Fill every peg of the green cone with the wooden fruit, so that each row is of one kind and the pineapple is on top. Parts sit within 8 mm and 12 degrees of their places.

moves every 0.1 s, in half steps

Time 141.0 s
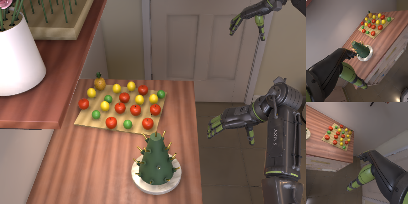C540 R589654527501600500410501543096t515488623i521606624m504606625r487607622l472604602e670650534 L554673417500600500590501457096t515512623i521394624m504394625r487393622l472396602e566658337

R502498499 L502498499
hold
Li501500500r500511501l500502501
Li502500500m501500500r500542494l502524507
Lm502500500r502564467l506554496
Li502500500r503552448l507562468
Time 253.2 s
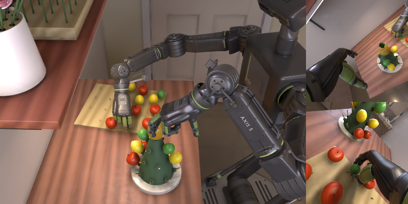C540 R471737496500600500507500400029t515524624i524568625m507567625r490540563l479539557e525687567 L511657407500600500599500488096t515511623i524395624m506395625r490460566l479461560e581658368

R513448490498496504500t501519495i499489497m499490496r500500497l501500497
R524444478495490510500e498476513
R539444465490484515500r500500497
R550450456488482519500t502519495r500500497l500500498
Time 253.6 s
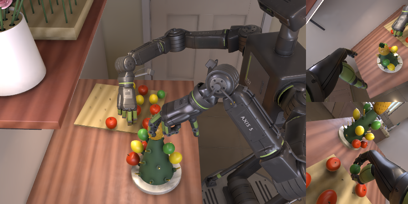C540 R476726490492600495516496401028t515524624i524567625m506566625r490540560l479539555e525683570 L511657407500600500599500488096t515511623i524395624m506395625r490460566l479461560e581657368

R559450446486480520500
R562450444485480521500
R566450444484480519500m500492497r500501498l500501498
R566450446484482519500
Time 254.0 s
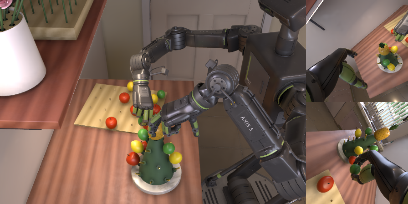C540 R489715478478596482531489406028t515524624i524567625m506566625r491540558l479540552e526682573 L511657407500600500599500488096t515511623i524395624m506395625r490460566l479461560e581658368

R567448448481484519500e500494504
R568446450479486520500i498489497r499501499l500501499e500492504
R566448455479486520500e501496506
R564448459476486519500
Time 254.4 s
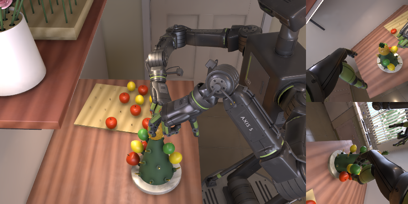C540 R503704466467588465543481412028t515524624i524567625m506566625r490541556l478541551e526681575 L511657407500600500599500488096t515511623i524395624m506395625r490460566l479461560e581658368

R557454466476488519500r500502499l500501500
R551458472475490520500
R542464477475492520500
R534470479478494518500
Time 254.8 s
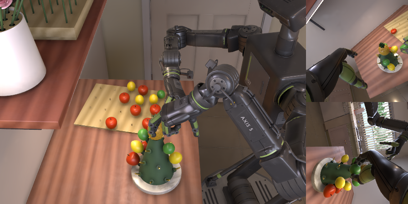C540 R512695460458574447552472419028t515524624i524567625m506566625r490543556l478542551e527683576 L511657407500600500599500488096t515511623i524395624m506395625r490460566l479461560e580658368

R516488481487496510500
R501504483
R497508490498498501500
R500504496
